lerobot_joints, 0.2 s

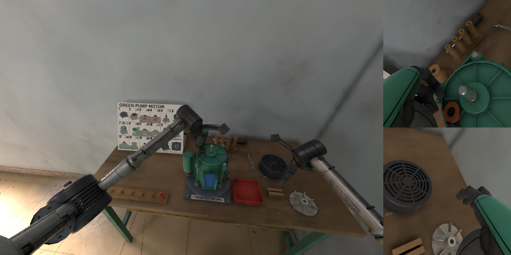R joints 23 40 -21 101 14 -93 69, 502 -352 147, -5 6 -100, 63 -77 -8, 96, tips 15 -37 106, 21 129 107, 3 130 108, -13 131 105, -30 124 84. L joints 49 16 -46 95 27 -87 34, 536 19 230, -7 1 -100, -97 25 7, 26, tips 17 -18 107, 16 -75 107, 6 -44 74, -10 -40 66, -22 -39 59. Torso joints 335. Base. Camera 108 10 648, 81 9 -59, 11 -99 0
{"right_j1.pos": 22.8, "right_j2.pos": 40.1, "right_j3.pos": -20.6, "right_j4.pos": 100.6, "right_j5.pos": 14.2, "right_j6.pos": -93.4, "right_j7.pos": 69.1, "right_grip.pos": 100, "right_thumb_x.pos": 15.3, "right_thumb_y.pos": -36.7, "right_thumb_z.pos": 106.4, "right_index_x.pos": 21.0, "right_index_y.pos": 129.2, "right_index_z.pos": 107.3, "right_middle_x.pos": 3.5, "right_middle_y.pos": 130.1, "right_middle_z.pos": 108.0, "right_ring_x.pos": -12.7, "right_ring_y.pos": 130.7, "right_ring_z.pos": 104.6, "right_little_x.pos": -30.4, "right_little_y.pos": 124.4, "right_little_z.pos": 84.2, "left_j1.pos": 49.1, "left_j2.pos": 16.5, "left_j3.pos": -46.4, "left_j4.pos": 94.5, "left_j5.pos": 27.4, "left_j6.pos": -87.2, "left_j7.pos": 33.7, "left_grip.pos": 27, "left_thumb_x.pos": 16.7, "left_thumb_y.pos": -18.2, "left_thumb_z.pos": 106.7, "left_index_x.pos": 16.2, "left_index_y.pos": -75.5, "left_index_z.pos": 107.3, "left_middle_x.pos": 6.5, "left_middle_y.pos": -43.6, "left_middle_z.pos": 74.0, "left_ring_x.pos": -9.9, "left_ring_y.pos": -40.0, "left_ring_z.pos": 65.8, "left_little_x.pos": -21.6, "left_little_y.pos": -39.1, "left_little_z.pos": 59.4, "t1.pos": 334.8, "forward.pos": 0.0, "left.pos": 0.0, "turn_left.pos": 0.0}

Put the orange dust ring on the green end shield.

{"right_j1.pos": 22.8, "right_j2.pos": 40.1, "right_j3.pos": -20.6, "right_j4.pos": 100.6, "right_j5.pos": 14.2, "right_j6.pos": -93.4, "right_j7.pos": 69.1, "right_grip.pos": 100, "right_thumb_x.pos": 15.3, "right_thumb_y.pos": -36.4, "right_thumb_z.pos": 105.5, "right_index_x.pos": 20.9, "right_index_y.pos": 129.3, "right_index_z.pos": 107.3, "right_middle_x.pos": 3.5, "right_middle_y.pos": 130.2, "right_middle_z.pos": 108.0, "right_ring_x.pos": -12.6, "right_ring_y.pos": 130.9, "right_ring_z.pos": 104.5, "right_little_x.pos": -30.3, "right_little_y.pos": 125.4, "right_little_z.pos": 83.0, "left_j1.pos": 48.6, "left_j2.pos": 16.7, "left_j3.pos": -46.5, "left_j4.pos": 94.3, "left_j5.pos": 27.2, "left_j6.pos": -86.6, "left_j7.pos": 33.6, "left_grip.pos": 28, "left_thumb_x.pos": 16.6, "left_thumb_y.pos": -17.9, "left_thumb_z.pos": 106.7, "left_index_x.pos": 16.2, "left_index_y.pos": -75.6, "left_index_z.pos": 107.7, "left_middle_x.pos": 6.4, "left_middle_y.pos": -43.6, "left_middle_z.pos": 74.5, "left_ring_x.pos": -9.9, "left_ring_y.pos": -40.1, "left_ring_z.pos": 66.3, "left_little_x.pos": -20.8, "left_little_y.pos": -39.1, "left_little_z.pos": 59.5, "t1.pos": 334.8, "forward.pos": -0.1, "left.pos": 0.0, "turn_left.pos": 0.0}
